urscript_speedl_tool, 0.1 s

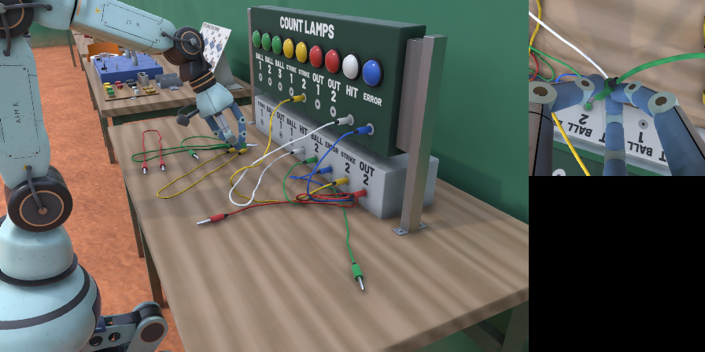R -80 373 970, 42 91 -2, -8 5 100, 4, tips 0 -21 145, 1 1 144, -7 1 147. Base. Camera 473, -1 43 90, 100 3 0

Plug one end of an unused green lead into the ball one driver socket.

speedl(in_tool([-0.049, 0.196, -0.025, -0.43, -0.06, -0.97]), a=5)
rq_move(188)
set_thumb([0.000, 0.000, 0.000])
set_index([0.000, 0.000, 0.000])
set_middle([0.000, 0.000, 0.000])
set_base([0.000, 0.000, 0.00])
